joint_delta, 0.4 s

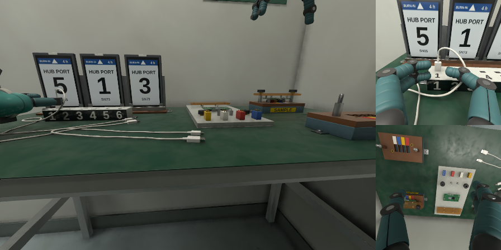R joints 159 85 -103 85 -63 108 122, 505 -339 273, 0 0 -100, 0 100 0, 126, tips 0 -75 146, 12 74 147, -12 74 147. L joints 104 82 -104 111 145 55 42, 690 285 67, 99 -13 -3, -13 -99 -2, 25, tips 0 21 130, 12 -20 130, -12 -21 130. Torso joints 335. Base. Camera 180 -22 104, 94 -23 -26, -24 -97 0

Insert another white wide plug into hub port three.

R500500500501500500500500 L511519498517492485477501t500500500i500500500m500500500 B500500500
